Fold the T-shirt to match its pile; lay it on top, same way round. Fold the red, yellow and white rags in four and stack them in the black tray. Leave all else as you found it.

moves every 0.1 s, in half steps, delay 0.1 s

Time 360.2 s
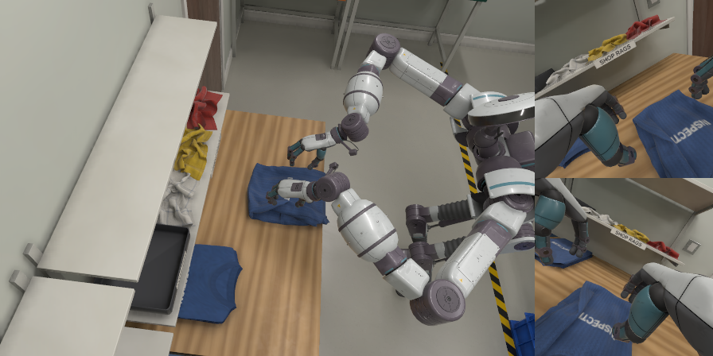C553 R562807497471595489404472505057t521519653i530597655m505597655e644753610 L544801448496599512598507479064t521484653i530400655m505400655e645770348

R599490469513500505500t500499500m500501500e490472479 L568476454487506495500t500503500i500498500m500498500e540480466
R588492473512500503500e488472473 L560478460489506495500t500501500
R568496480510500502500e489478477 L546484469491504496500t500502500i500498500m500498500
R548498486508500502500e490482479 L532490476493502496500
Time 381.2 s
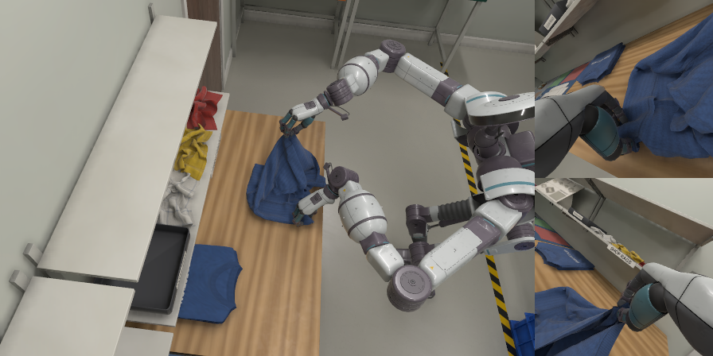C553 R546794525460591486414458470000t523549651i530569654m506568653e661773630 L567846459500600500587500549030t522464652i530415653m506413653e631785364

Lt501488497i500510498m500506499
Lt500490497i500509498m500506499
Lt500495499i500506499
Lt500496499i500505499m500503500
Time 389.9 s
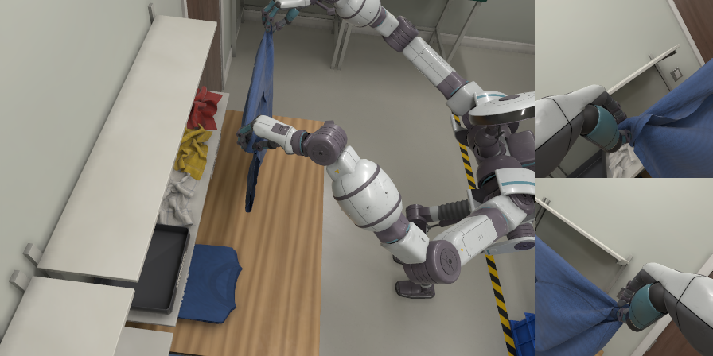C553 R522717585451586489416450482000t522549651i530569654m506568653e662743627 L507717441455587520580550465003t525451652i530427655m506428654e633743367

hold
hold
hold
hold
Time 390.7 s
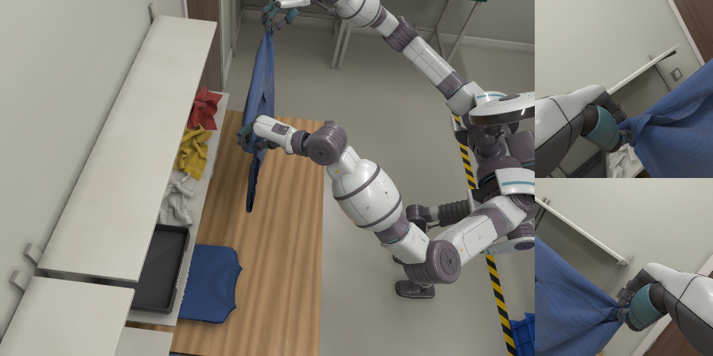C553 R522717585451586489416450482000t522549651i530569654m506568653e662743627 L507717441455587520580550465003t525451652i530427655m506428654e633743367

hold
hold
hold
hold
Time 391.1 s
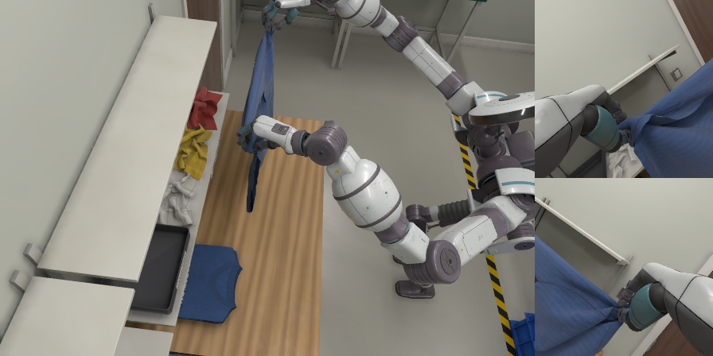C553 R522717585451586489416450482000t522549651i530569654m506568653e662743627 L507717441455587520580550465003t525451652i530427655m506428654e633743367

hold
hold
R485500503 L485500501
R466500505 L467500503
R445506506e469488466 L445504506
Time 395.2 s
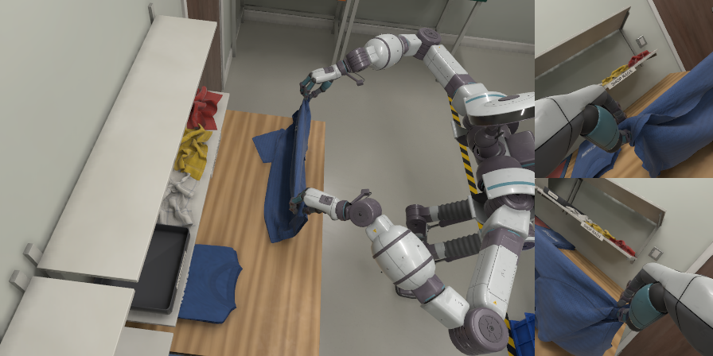C553 R571797580461592492411460481000t522549651i530568654m506568653e709773656 L556797436463592516584540464003t525451652i530427655m506428654e670774329

R542548497 L540548495
R538550496 L536550496498500498500
R533552497501500496500e529502507 L532550495499500496500
R528554496 L530552496
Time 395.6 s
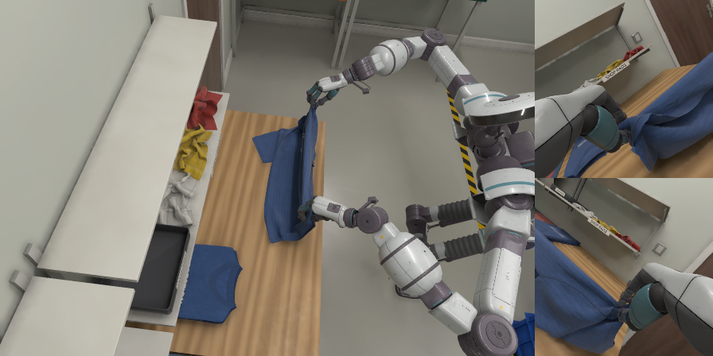C553 R579808579462592493410462481000t522549651i530568654m506568653e716774657 L565808435465592516585538463003t525451652i530427655m506428654e676776326

R526552495t502519493 L526554495498500498500
R523556497501500496500 L523556497e516506493
R523558499 L521558499498500498500e514504493
R521560499501498496500 L521560499499500496500
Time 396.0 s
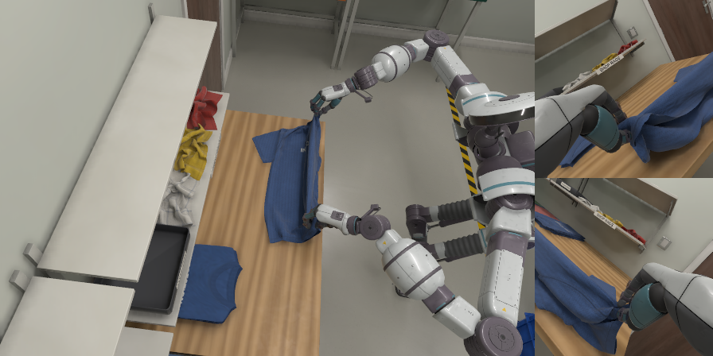C553 R585820579464593493409463480000t522549652i530569654m506568653e720776658 L570820435466593515585537463003t525451652i530427655m506428654e680778324

R518562500 L519562498
R513556499500500498500 L515556497498500498500t499480492
R511548498 L511548498
R509538498500500498500 L506538499
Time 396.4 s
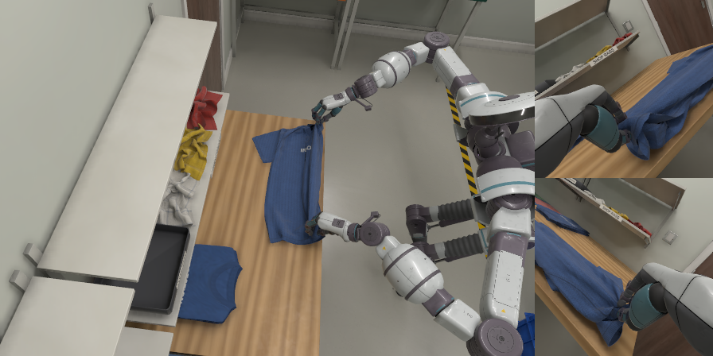C553 R588831579465594493409465480000t522549652i530569654m506568653e722778658 L573831434468594514586535463003t525451652i530427655m506428654e682780324

R506528499 L504528499498502498500
hold
R500504500 L502504500500500500500
hold
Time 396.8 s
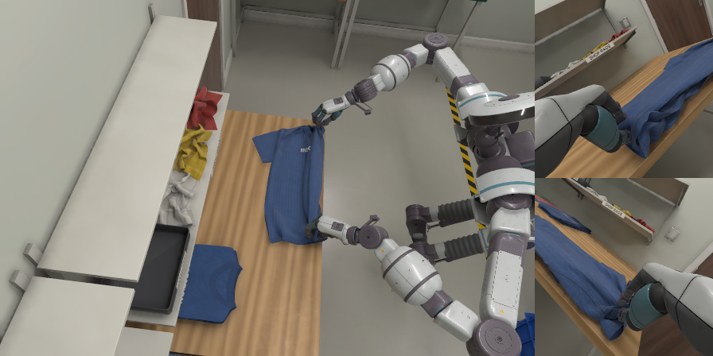C553 R589835578466594493408465480000t522549652i530569654m506568653e722780658 L574835434469594514586534462003t525451652i530427655m506428654e682781324

hold
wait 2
R500500500498500498500t502517494i499486495m500495498 Lt499484494i499514494m500506497
Rt501509497i499492497m500498499 Lt498487496i499512496m500505498
R500500500500500500500t500497501i499502500m500504501 Lt498489496i499511496
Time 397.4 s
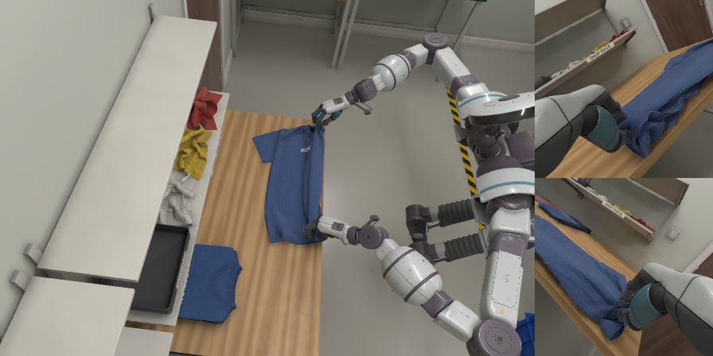C553 R589835578467594492408466480000t522549652i531569654m506568653e722779658 L574836434469594514586534462004t525451652i530427655m506428654e682781324

Rt499494501i499505500m500505501 Lt498495499i500507498m500502499
Rt500493501m499505501 Lt497503501i500502500m500499500
Ri500504500 Lt497505501i500500499
R502500500t500496500i500503500m500503500 Lt497507501i500498500m500497500
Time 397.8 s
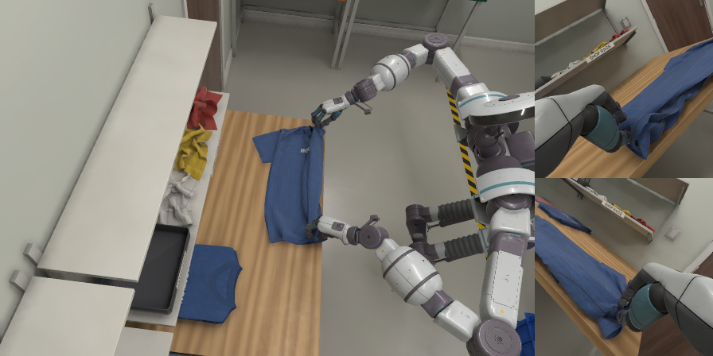C553 R589835578466594493408466480010t521543653i530573654m506573654e722780658 L574836434469594514586534462008t523455653i530427655m506427655e682781324

Rt500498500 Lt498506500i500497500m500497500
Lt499505500i500497500
Lt500501500i500499500
Rt500497500i500503500m500503500 Lt500501500i500498500m500498500
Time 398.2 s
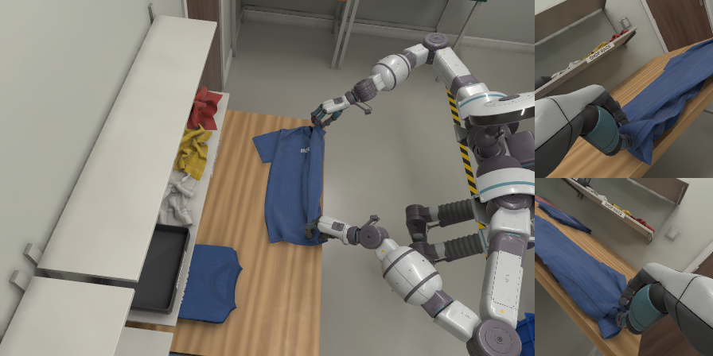C553 R589835578466594493408466480015t521540653i530575654m506576654e722779658 L574836434469594514586534462017t521461654i530424655m506424655e682781324

Li500498500
hold
hold
Rt500497500i500503500m500503500 Lt500502500i500498500m500498500
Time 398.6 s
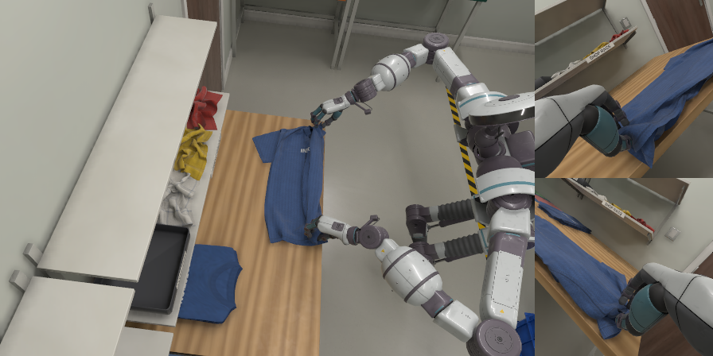C553 R589835578466594493408466480020t521538653i530578654m506578654e722779658 L574836434469594514586534462020t521462654i530422655m506422655e682781324

L502500500t500503500i500497500m500497500
Rm500502500
hold
hold
hold
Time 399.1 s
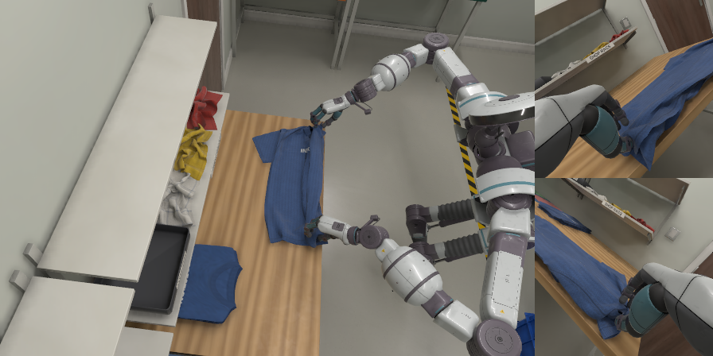C553 R589835578466594493408466480027t521534653i530582654m506582654e722779658 L574836434469594514586534462027t521466654i530418655m506418655e682781324

Rt500498500i500502500m500502500 Lt501502500i500498500m500498500
hold
Rm500502500
hold
Rt500497500i500503500m500503500 Lt500502500i500498500m500498500
Lt500503500i500497500m500497500
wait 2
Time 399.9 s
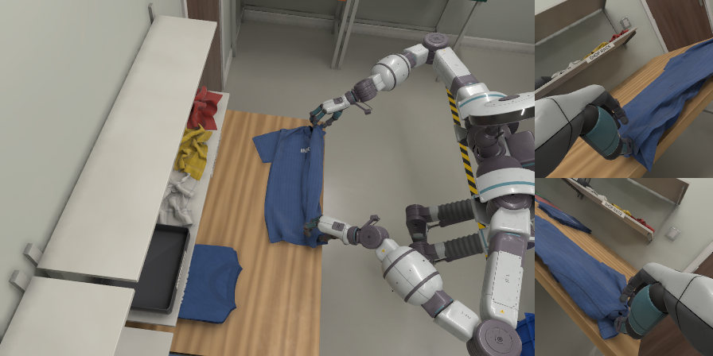C553 R589835578466594493408466480035t521531653i530586654m506586654e722779658 L574836434469594514586534462035t521470654i530414655m506414655e682781324

hold
hold
Rt501497500i500503500m500503500 Lt500502500i500498500m500498500
R502500500 Lt500503500m500497500
Rm500502500 Li500498500
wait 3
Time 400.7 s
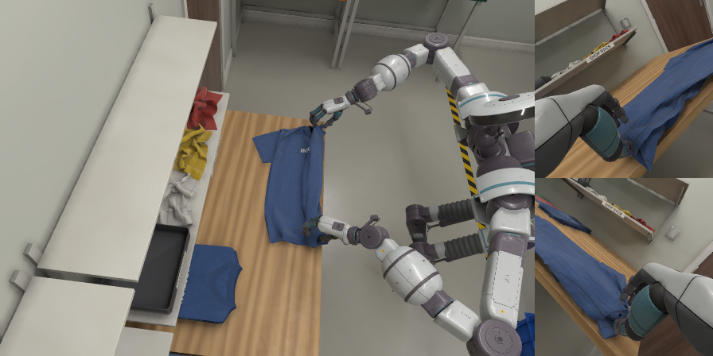C553 R589835578466594493408466480040t522528653i530589654m506588654e722779658 L574836434469594514586534462040t521472654i530412655m506411655e682781324

Rt500497500i500502500m500502500 Lt500502500i500497500m500498500
hold
Rm500502500 Lt500502500
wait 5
R506498499500500498500t500498500i500502500m500502500 L506496499498500498500t500502500i500499500m500498500
R513494497501500494500 L515492499497500495500t500501500i499500500m500499500
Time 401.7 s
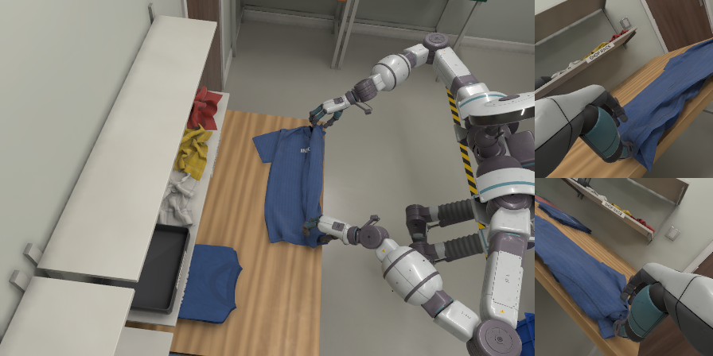C553 R589835578467594493408466480045t521525653i530591654m506591654e722779658 L575836434469594514586534462045t521474654i530409655m506409655e682781324

R519484496502500492500t500495500i500505500m500505500 L521486499495500493500t500504500i500496500m500496500
R521478497502500490500t500498500i500502500m500502500 L523480497496500491500t501501500i500499500m500500499
R516468500503500488500t500495500i500504500m500504500 L517468498496500489500t501504500i500496500m500497500
R510462500503500486500t500495500i500505500m500505500 L508460500495500487500t500506500i500495500m500494500
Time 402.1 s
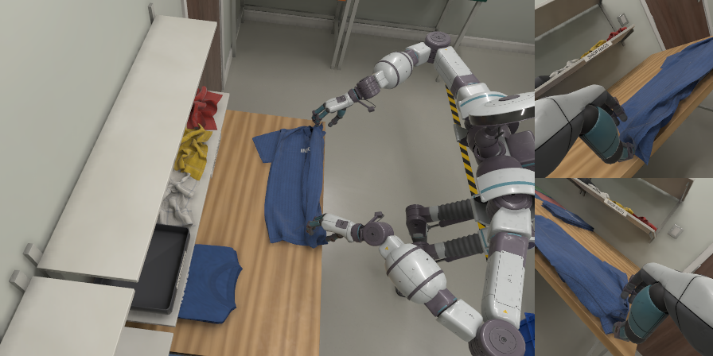C553 R594831578473596494406473479053t521521653i530595654m506595655e723777658 L580831434475596511588527461050t521477654i530407655m506407654e683779323

R500456500502502484500e476484497 L500454502495498485500i500494500
R492450498501506486500e468482497 L493450503495494485500e473480510
R484440498501508486500e462482496 L485442505497492487500
R478434499501510486500 L480434506496490489500
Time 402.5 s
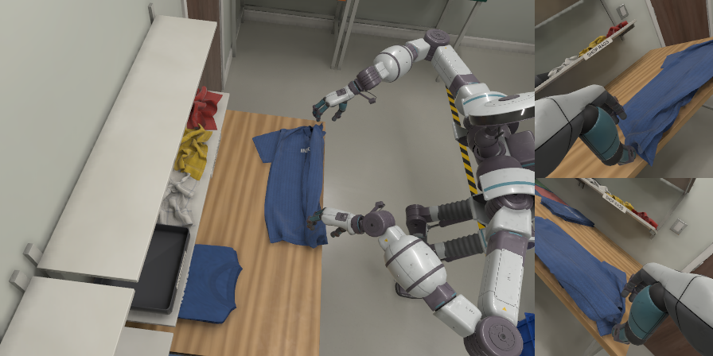C553 R594822578482598496403482482062t521517653i530599654m506599655e720775658 L579822434484598508591518463061t521482654i530401655m506401655e679777325

R472428498501514488500 L474428508494486488500
R464424498501516488500 L465422509495484487500
R455418500503518488500 L457416511496482489500e431472542
R447412500503520488500e417466475 L448412513496480491500e428464547
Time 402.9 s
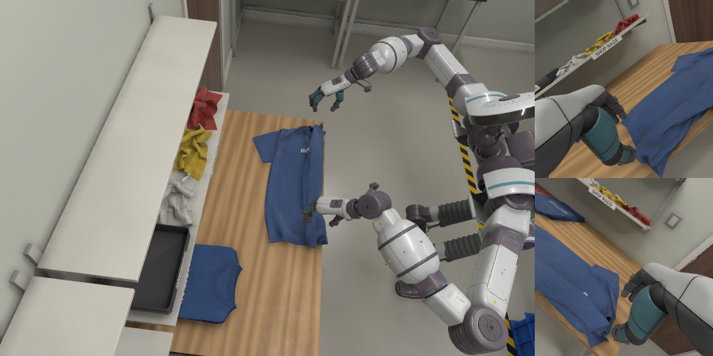C553 R586803578493600498400492494062t521517653i530599654m506600655e704770654 L572803436493600504596508474062t521483654i530401655m506401655e665771332

R445414498502520490500e418460471 L446414512494480490500e429462550
R447420498502520492500 L448422511495482493500e435464551
R457438501501516494500 L459438509497484495500e449470544
R469458501503510497500 L470456508497488497500
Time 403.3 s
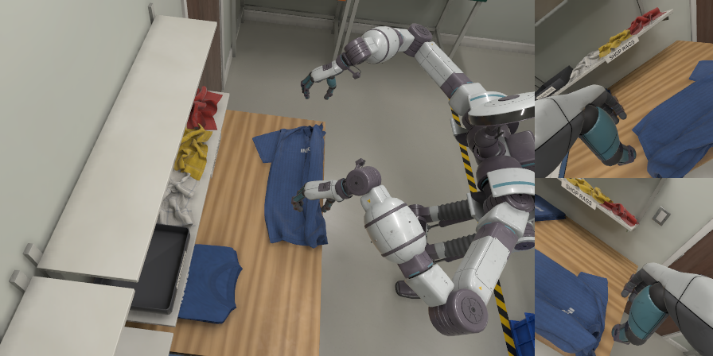C553 R575787578499600499400499508062t521517653i530599654m506600655e688762648 L561787438500600501599501488062t521483654i530401655m506401655e651764342

R484478500502504498500 L483476504
hold
hold
L502500500500500500500
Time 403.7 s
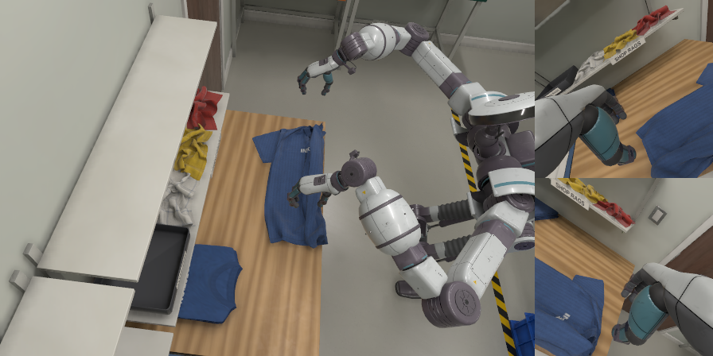C553 R573784578500600500400500510062t521517653i530599654m506600655e685761646 L559784438500600500600500490062t521483654i530401655m506401655e649762344

hold
R498502500 L498502500
R486510497 L494510499
R473520492500498500500i500499501m500499500 L488520499i500501500
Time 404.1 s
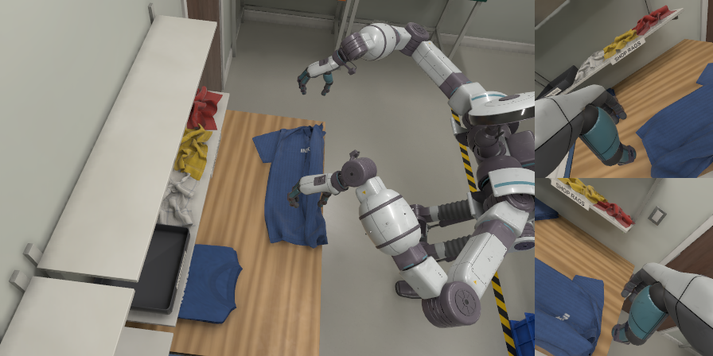C553 R573784578500600500400500510062t521517653i530599654m506600655e685761646 L559785438500600500600500490062t521483654i530401655m506401655e649762345

R456534488500494500500 L478534499
R440544484500492500500t500501501i500499500 L471544500m500501500
R428554482500492500500 L467554499
R424558481500492500500i500499500e451518473 L466558498e495518505
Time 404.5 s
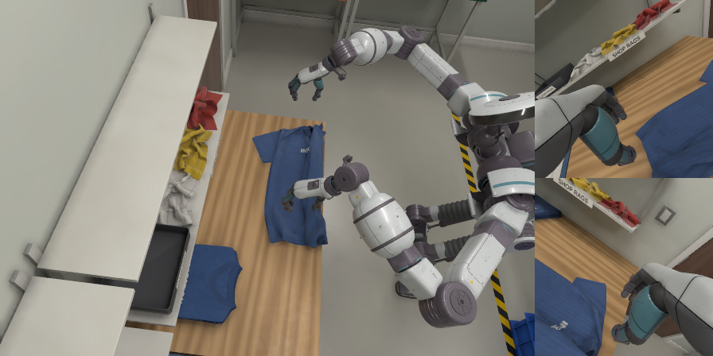C553 R560794574501600500400501504061t521517653i530598655m506599655e676765642 L553794438501600500600499490061t521483653i530401655m506401655e647766346

R427560479500490502500m500499500e453518471 L466560498t500499500i500501500e495516503
R431556480502492502500e457520472 L469556499m500501500
R436556484502492502500t500501500e458526470 L471556500t501496500i500502500m500502500
R438554484500492502500i500499500e461524471 L471554500t500499500i500501500m500501500
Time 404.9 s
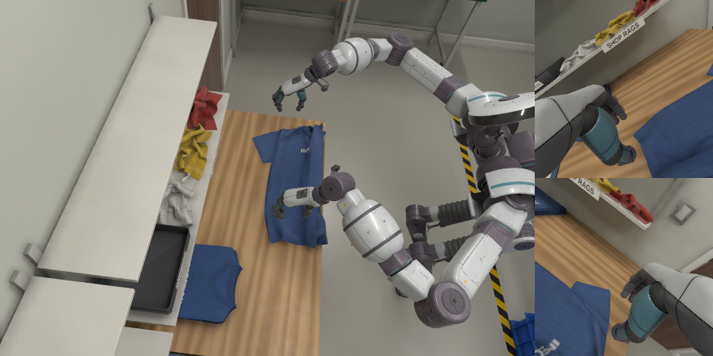C553 R547805570501600500400501499059t521518654i530598655m506598655e668768636 L547805438501600500599499490060t521482654i530402655m506402655e646769347

R442554485500494502500m500499500e463522471 L475554501t500499500
R448554486500494502500e465522472 L478554499
R454552488500494502500e471520475 L478550499
R459550489500494502500i500499500 L482548500i500501500m500501500
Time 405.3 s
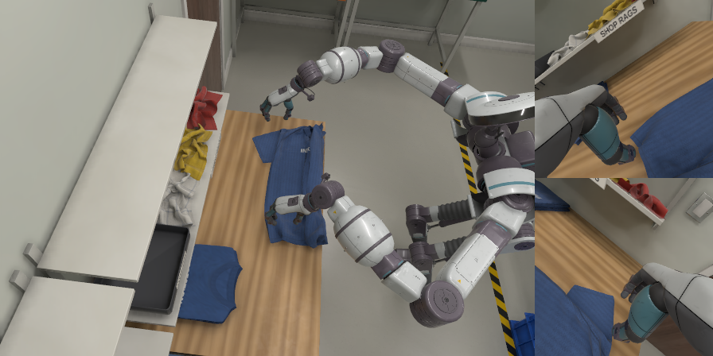C553 R534818567501600500400501493058t521519654i530597655m506597655e658773628 L541818438501600500600499490058t521481654i530403655m506403655e644774349

R465548490t500501500m500499500 L484550498t500499500
R467546491500496502500t500502500 L486546499
R473546494m500499500 L488546499i500501500
R479544495500498502500i500499500m500499500 L490546500t500499500m500501500
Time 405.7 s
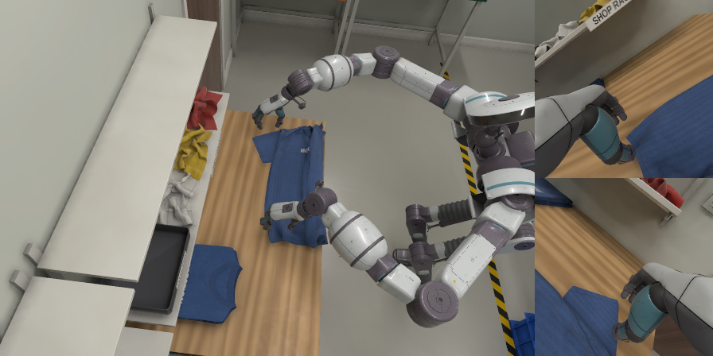C553 R527827565501600500401501490056t521520654i530596655m506596655e654777624 L538827437500600500599499490056t521480654i530404655m506404655e643778350

R486544497 L494546501e500512502
R492544498 L496542499
R497542497 L498540500
R498540500e500512498 L500540500
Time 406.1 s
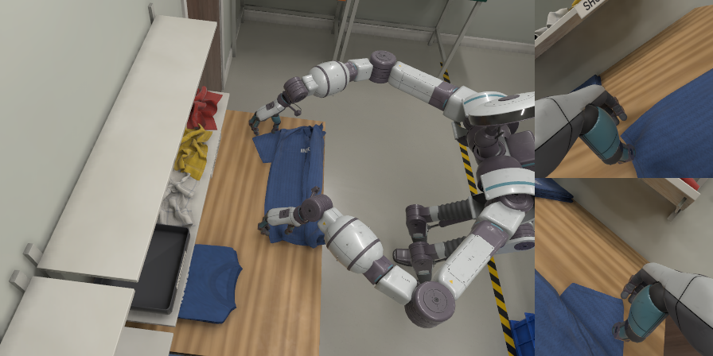C553 R525838564500600500401500489055t521520654i530595655m506596655e652783621 L537838437500600500600500490055t521480654i530404655m506405655e642782350

R498534500 L500534500
R500528500 L500528500
R502522500 L502522500
R500514502 L500514500
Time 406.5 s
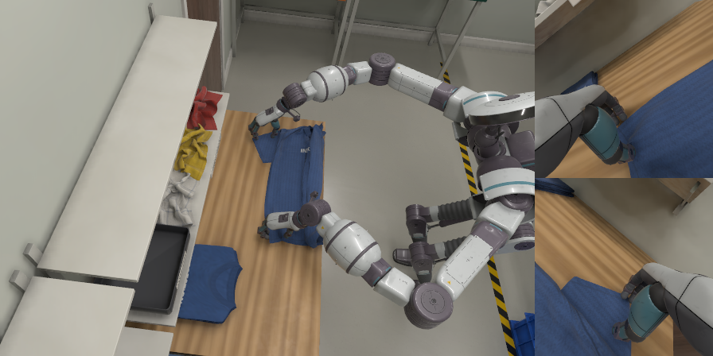C553 R525844564500600500401500489055t521520654i530595655m506596655e652785621 L537844437500600500600500490055t521480654i530404655m506405655e643784351

R500506500 L500506500
hold
hold
hold
hold
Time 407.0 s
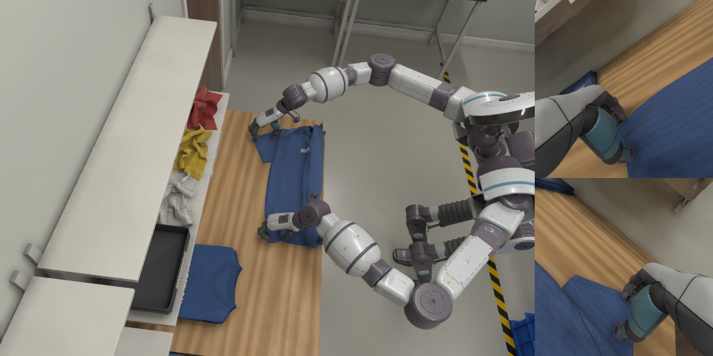C553 R525845564500600500401500489055t521520654i530595655m506596655e652786621 L537845437500600500600500490055t521480654i530404655m506405655e643785351

R500506500 L500508500
R500512500 L500512500
R500510500 L500510500
hold
hold
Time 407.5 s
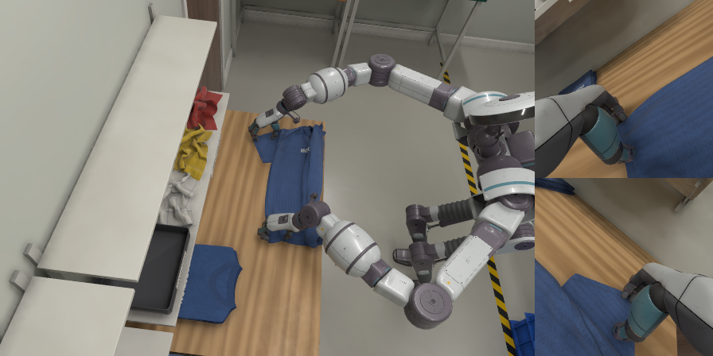C553 R525846564500600500401500489055t521521654i530595655m506596655e652786621 L537846437500600500600500490055t521479653i530404655m506405655e643786351

hold
Rt500500499i500500499
hold
Rt500502500i500498500m500498500 Lt500498500i500502500m500502500
R500504500t500504500m500499500 Lt500497500i500503500
Rt501509499i500494499m500497499 Lt501492499i500506499m500503499
Rt501515498i500490499m500495499 Lt501487498i500508499m500504499
Rt501515498i500490499m500494499 Lt501486498i500508499m500505499
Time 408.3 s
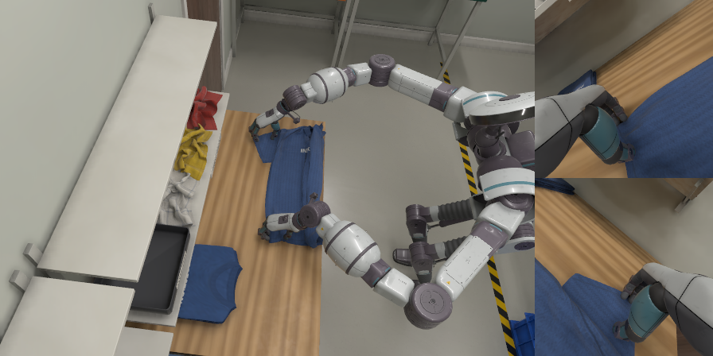C553 R525846564500600500401500489049t521524653i530593654m506594654e652786621 L537846437501600500600499490050t521478653i530407655m506407654e643786351

Ri500493499m500495499 Li500506499
Ri500496500m500496500 Li500504500m500504500
Rt500500501i500499500 Lt500498500
Rt499498501m500498501
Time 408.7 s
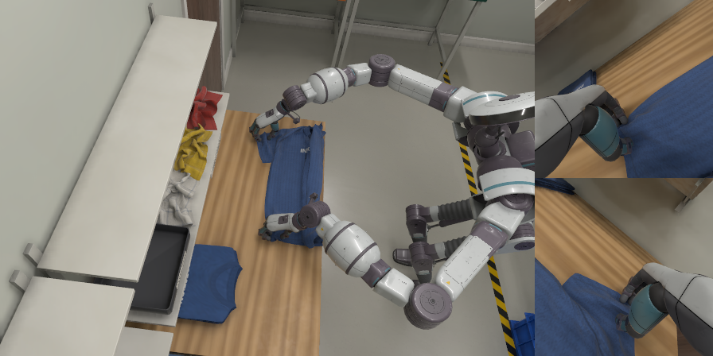C553 R525846564500600500401500489027t522538651i530583653m506587653e652787621 L537846437500600500600500490031t522465652i530416654m506412654e643786351

Rt499497501 Lm500502500
Ri500500501m500498501 Lt500498500i500501500m500502500
Rt500497501i500501501m500499500 Li500502500m500503500
Rt500496501i500502501 Lt500496500i500503500
Rt500499501i500501500 Lt500491498i500506498m500504499
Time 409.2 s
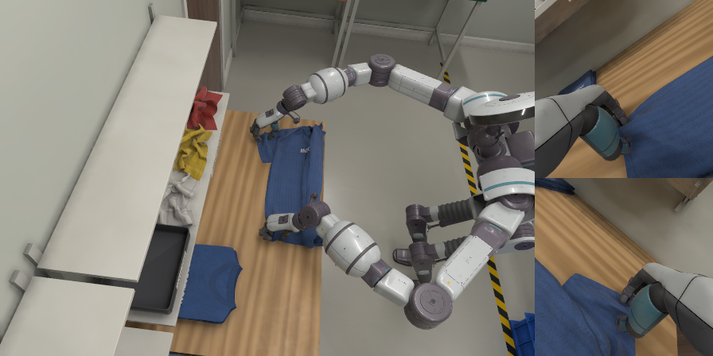C553 R525846564500600500401500489029t522535653i530583654m506585654e652786621 L537846437500600500600500490026t522464652i530418654m506416654e643786351

Rt500503500i500498500m500498500 Li500506499
Rt500506499i500496499 Lt500495500i500503500m500503500
Rt500507498i500495499m500497499 L498504500t500498500i500501500
Rt501509498i500494499m500496499 Lt500498500i500502500m500502500
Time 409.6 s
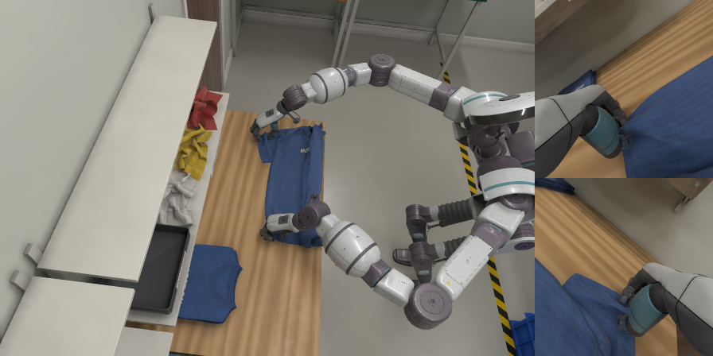C553 R525846564500600500401500489022t522539652i530580654m506583654e652786621 L537846437500600500600500490016t522457651i530423653m506419653e643786351

Rt501509498i500495499 Lt500496500i500503500m500503500
Rt501512497i500492498m500495499
Rt501513496i500491497m500495499 Lt500495499i500504499m500503500
Rm500495499 Lt500493498i500505498m500504499
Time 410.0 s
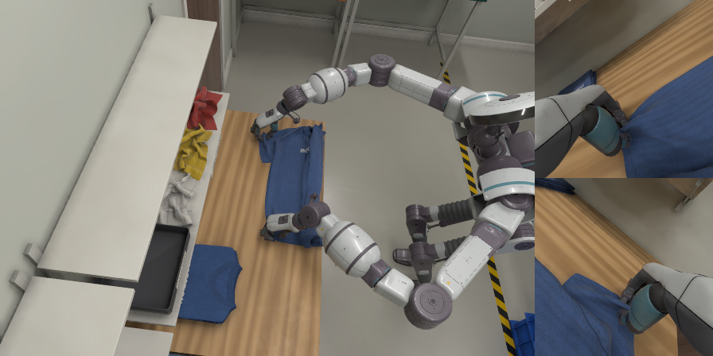C553 R525846564500600500401500489006t523549650i530573652m506578653e652787621 L537846437500600500600500490011t522455651i530426653m506422653e643786351

Rt501509497i500493498m500496499 Lt500493498i500505499m500504499
Lt501492498i500505499m500504499
Rt501510497i500492498m500497500 Lt501490497i500506498m500504499
Rt501511497i500491498m500497500 Lt501487496i500508497m500505499
Rt501512496i499490497m500496499 Lt501487495i499509497m500505498
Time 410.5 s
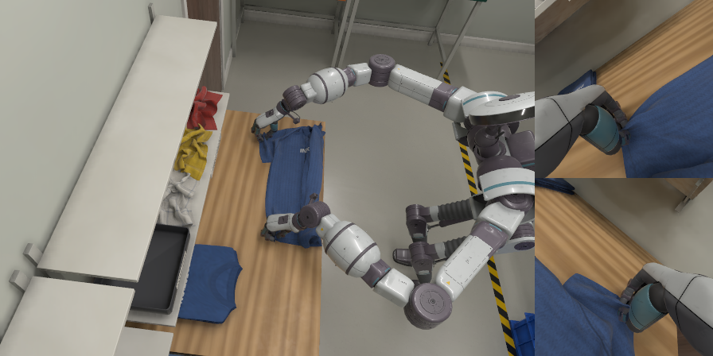C553 R525846564500600500401500489000t523552650i530572653m506573652e652787621 L537846437500600500600500490002t522450650i530429652m506426653e643786351

Rt501513495i499489496m500496499 Lt501486495i499510497m501506498
Ri499488496m500496499
Lt502485494i500511496
Rt501514495m500496499 Lm500506498
Ri500488496 Li500512496
Ri500487496
Rt501515495m501496499 Lm500506498
Rt501516494 Lt502484494
Ri500486495m501495499 Lm500507498
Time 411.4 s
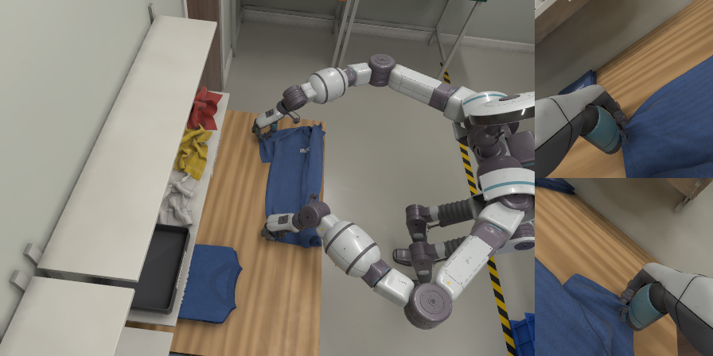C553 R525846564500600500401500489000t523551651i529571654m506571653e652786621 L537846437500600500600500490001t522450651i530430653m506428653e643786351

Rt501517493m500495498
Lt502483494i500512495
Rm500495498 Li500513495
hold
Lm501507497
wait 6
R498498500500498500500 L500502500
R500490500 L500498500500500502500
R500480500502500502500 L502492500
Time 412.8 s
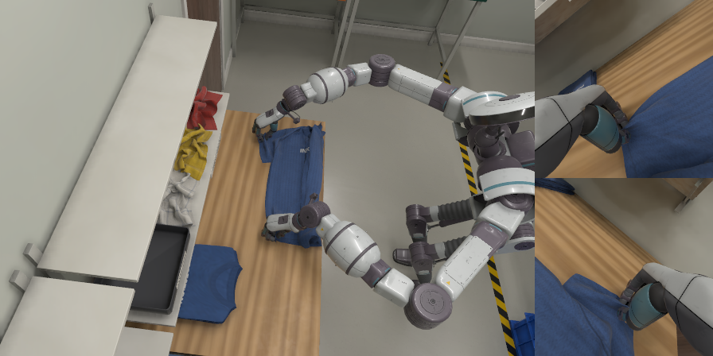C553 R525846564500600500401500489000t523551651i530571654m506570653e652786621 L537846437500600500600500490001t523450651i530430653m506428654e643786351

R502472500501500504500i499485495 L504486501502500502500
R504462499499500504500 L504478499501500504500
R508456500499500504500m500495498e508478512 L504474499501500504500t501483493
R508450500499500506500t501518493 L504470499501500504500e506486491
